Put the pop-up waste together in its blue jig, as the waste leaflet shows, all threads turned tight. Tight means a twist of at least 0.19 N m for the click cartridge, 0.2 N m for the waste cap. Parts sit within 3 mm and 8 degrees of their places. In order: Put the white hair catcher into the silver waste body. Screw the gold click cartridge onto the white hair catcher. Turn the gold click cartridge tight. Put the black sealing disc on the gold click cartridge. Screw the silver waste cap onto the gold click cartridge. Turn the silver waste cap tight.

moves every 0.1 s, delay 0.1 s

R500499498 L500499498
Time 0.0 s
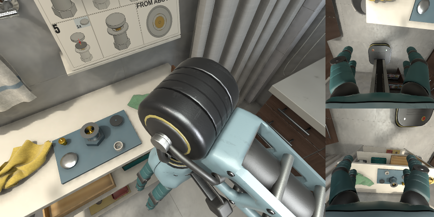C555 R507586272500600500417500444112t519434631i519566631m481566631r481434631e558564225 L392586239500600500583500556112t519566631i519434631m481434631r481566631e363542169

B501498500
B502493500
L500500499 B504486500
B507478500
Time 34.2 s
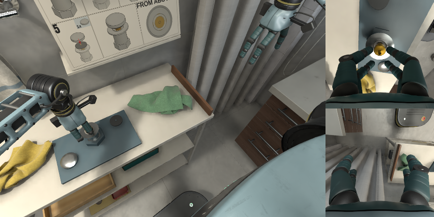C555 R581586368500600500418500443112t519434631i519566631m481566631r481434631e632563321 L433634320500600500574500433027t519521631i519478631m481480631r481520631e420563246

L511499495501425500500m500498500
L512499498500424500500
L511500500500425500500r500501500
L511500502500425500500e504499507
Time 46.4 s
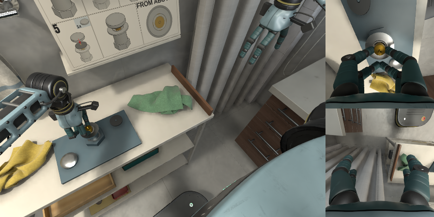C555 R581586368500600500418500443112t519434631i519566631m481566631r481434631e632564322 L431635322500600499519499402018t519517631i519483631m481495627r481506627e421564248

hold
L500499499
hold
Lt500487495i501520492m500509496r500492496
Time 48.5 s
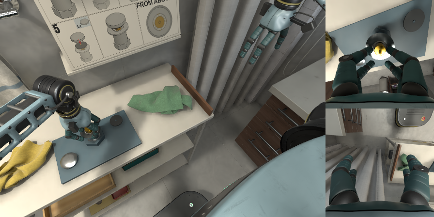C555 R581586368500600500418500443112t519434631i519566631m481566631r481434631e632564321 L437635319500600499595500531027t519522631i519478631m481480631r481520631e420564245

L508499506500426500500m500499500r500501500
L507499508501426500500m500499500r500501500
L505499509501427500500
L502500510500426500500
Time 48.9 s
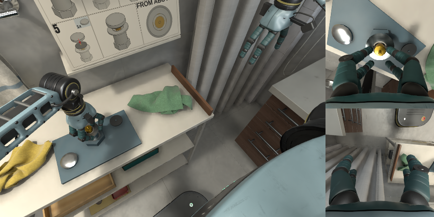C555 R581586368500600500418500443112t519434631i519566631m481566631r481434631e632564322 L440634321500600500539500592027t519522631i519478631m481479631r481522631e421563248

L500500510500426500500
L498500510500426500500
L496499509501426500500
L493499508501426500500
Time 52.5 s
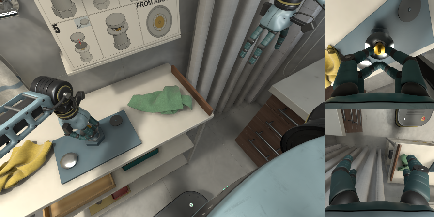C555 R581586368500600500418500443112t519434631i519566631m481566631r481434631e632564321 L435635318500600499599499488017t520516630i519482631m481494626r481505626e420563245

L496499501501520500500
hold
hold
hold
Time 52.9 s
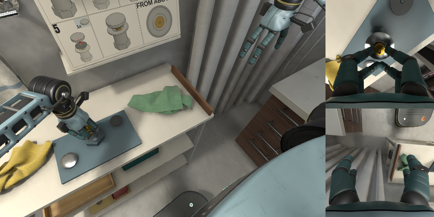C555 R581586368500600500418500443112t519434631i519566631m481566631r481434631e632564321 L434635318500600499595499468017t520516630i519483631m481494626r481505626e420563245

L499500499500501500500
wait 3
L500500499501499501500t499488496i501520492m500512494r500488494
L500501499t499500500i500501500m500501500r500501500
L500501498501497501500t500502500i500498500m500498500r500502500
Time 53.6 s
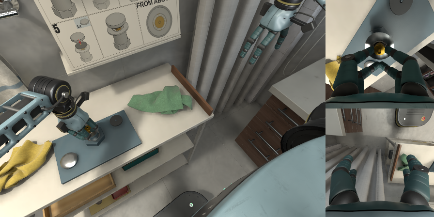C555 R581586368500600500418500443112t519434631i519566631m481566631r481434631e632564321 L434635318500600499595500467018t520516630i519482631m481494626r481505626e420563245

L500501498500496500500t500503500i500496500m500496500r500504500
L500501498500495500500t500510500i500489500m500486502r500514502
L500501498500494500500t499517500i500482500m500479503r500521503
L501501498500492500500t499519500i500481499m500480503r500520503
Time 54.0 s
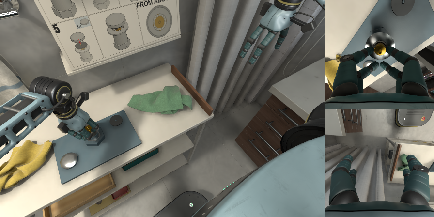C555 R581586368500600500418500443112t519434631i519566631m481566631r481434631e632564321 L434635318499600500596501471027t520521630i519478631m481489627r481510627e419563245

L502499498500489500500t499515500i500485499m500486502r500514502
L503491500500488500500t499506500i500497500m500492501r500508501
L505482503500487500500t500496501i500504501r500505501
L513476512500482500500t500493501i500506501
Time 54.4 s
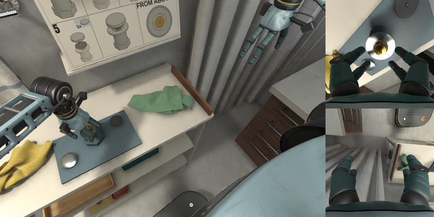C555 R581586368500600500418500443112t519434631i519566631m481566631r481434631e632564321 L435634318499600500598501482063t519540630i519461630m481470630r481530631e419563245

L522476522500477500500
L530485532500472500500
L535497538500468500500
L536511538501466500500
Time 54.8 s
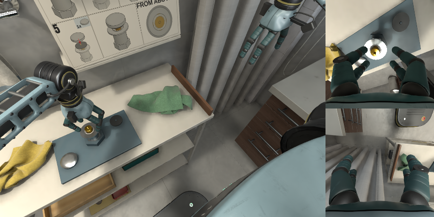C555 R581586368500600500418500443112t519434631i519566631m481566631r481434631e632564321 L440627325499600499600501506051t519533631i519466631m481468631r481533631e423561251

L533522534501465500500
L526531526501466500500
L519535519501468500500
L512534511501472500500
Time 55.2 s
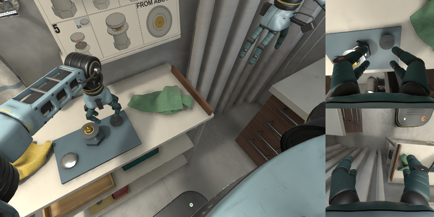C555 R581586368500600500418500443112t519434631i519566631m481566631r481434631e632564321 L451633337500600499590501544050t519533631i519467631m481468631r481533631e434565264

L507529506502477501500
L503522502501485501500
L501515500
L500507499501497500500
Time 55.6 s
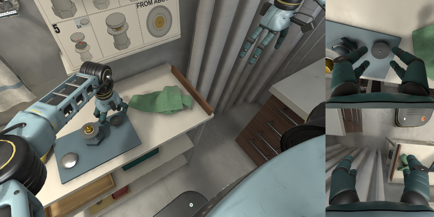C555 R581586368500600500418500443112t519434631i519566631m481566631r481434631e632564321 L454643341500600499574501568050t519533631i519467631m481468631r481533631e440570268

hold
hold
hold
hold
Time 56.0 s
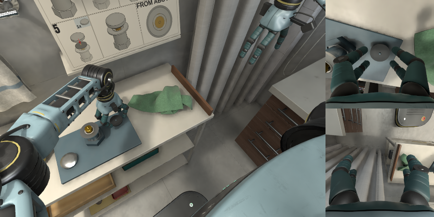C555 R581586368500600500418500443112t519434631i519566631m481566631r481434631e632564321 L454645341500600500572500570050t519533631i519467631m481468631r481533631e440571268

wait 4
L499500498
hold
hold
hold
L500502498
L500506499
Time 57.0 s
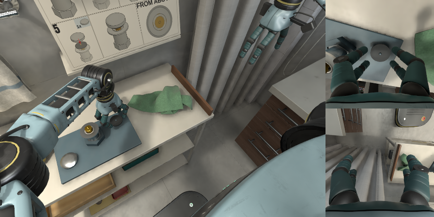C555 R581586368500600500418500443112t519434631i519566631m481566631r481434631e632564321 L454645341500600500572500570050t519533631i519467631m481468631r481533631e440571268

L500509499
L500510499
L500509499
L499506498
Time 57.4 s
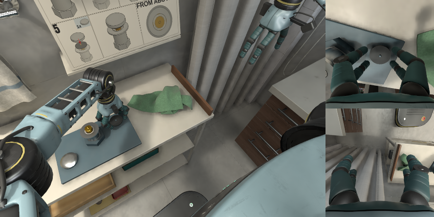C555 R581586368500600500418500443112t519434631i519566631m481566631r481434631e632564321 L454648341500600499572500570050t519533631i519467631m481468631r481533631e441573268

L500504498
hold
L500500499
Lt500494500i500506500m500506501r500494500
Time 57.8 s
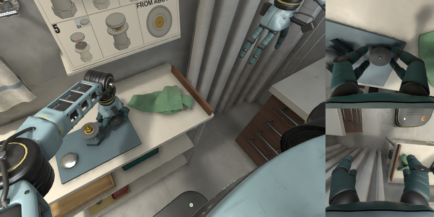C555 R581586368500600500418500443112t519434631i519566631m481566631r481434631e632564321 L454650341500600500572500570050t519533631i519467631m481468631r481533631e441574268

Lt500488500i500512500m500511501r500488500
Lt500498500i500504500m500503500r500496500
Lt500494498i500510498m500509498r500490498
Lt500492497i500512496m500515495r500487496
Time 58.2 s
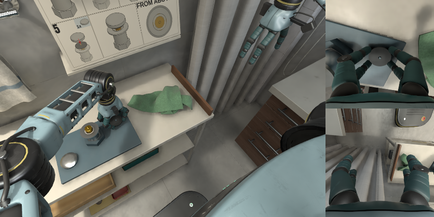C555 R581586368500600500418500443112t519434631i519566631m481566631r481434631e632564321 L454650341500600500572500570037t519527631i519474631m481473631r481526631e441574268

Lt500490498i500514496m500516496r500485496
Lt500494499i500510498m500510498r500489497
Lt500496500i500507499m500507499r500492498
Lt499496499i500507498m500507498
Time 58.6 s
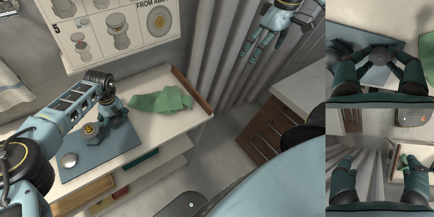C555 R581586368500600500418500443112t519434631i519566631m481566631r481434631e632564321 L454650341500600500572500570031t519524630i519477630m481477631r481523631e441574268

hold
hold
hold
L500491498501498500500
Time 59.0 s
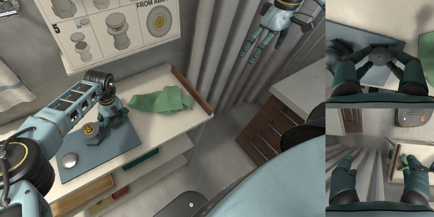C555 R581586368500600500418500443112t519434631i519566631m481566631r481434631e632564321 L454650341500600500572500570031t519524630i519477630m481477630r481523631e441574268

L499481497501494500500
L496469495501485500500
L493460492500475499500
L486457486500465499500e480475487
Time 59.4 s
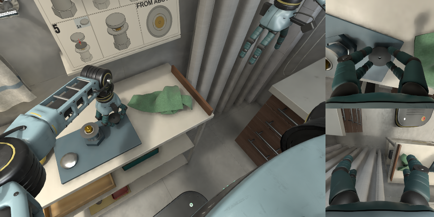C555 R581586368500600500418500443112t519434631i519566631m481566631r481434631e632564321 L454643340500600501564500577031t519524630i519477630m481477630r481523631e439571267

L480457481500458500500t500494498i500510497m500510497r500490497e477474483
L473463475500453500500i500511497m500511497r500488496e473477477
L470470472500451500500t500493498i500512496m500512496e474482474
L469480470499452499500m500512497e476486473
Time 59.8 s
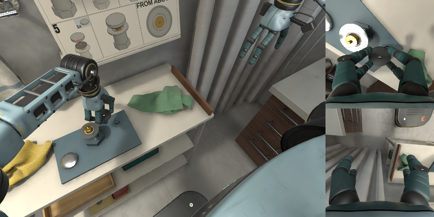C555 R581586368500600500418500443112t519434631i519566631m481566631r481434631e632564321 L447630334499600501522499598031t519524630i519477630m481477630r481523630e431563261

L470489471499454499500e479491474
L475499475499459499500e484499480
L480505481499466500500e489503485
L487509488499478500500e494505491
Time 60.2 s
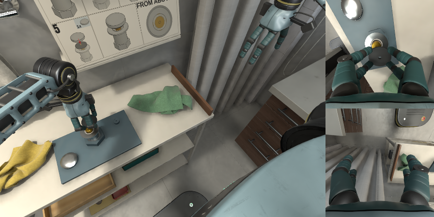C555 R581586368500600500418500443112t519434631i519566631m481566631r481434631e632564321 L438627325500600501471499596030t519523630i519477630m481477630r481523630e423559251

L493508493e498503497
Lt499495499i500509498m500509497r500490497
Lt499497500i500506499m500507498r500492498
Li500507499
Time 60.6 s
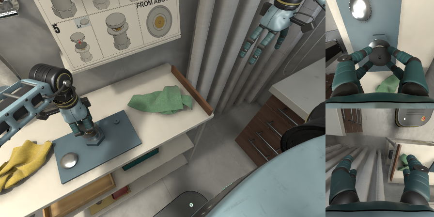C555 R581586368500600500418500443112t519434631i519566631m481566631r481434631e632564321 L436629323500600500458500591031t519524630i519477630m481477630r481523630e422560249

L499500498
Lt500496499i500508498
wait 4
L501500499
hold
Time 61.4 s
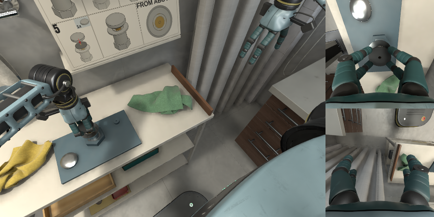C555 R581586368500600500418500443112t519434631i519566631m481566631r481434631e632564321 L435629323500600500458500591031t519524630i519477631m481477630r481523630e422560249

L501501499
L501502499
L501503499
L500503499
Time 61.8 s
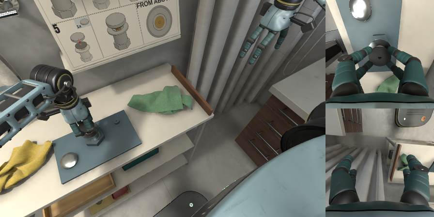C555 R581586368500600500418500443112t519434631i519566631m481566631r481434631e632564321 L436630323500600500458500591031t519524630i519477631m481477630r481523630e422560249

L500504499
L500505499
L500506498
L500506498
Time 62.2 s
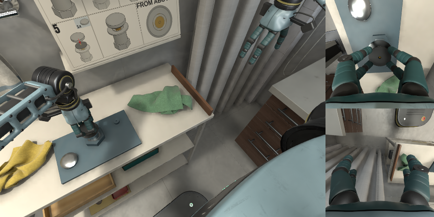C555 R581586368500600500418500443112t519434631i519566631m481566631r481434631e632564321 L436631323500600500458500591031t519524630i519477631m481477630r481523630e422561249

hold
L499502499
hold
hold
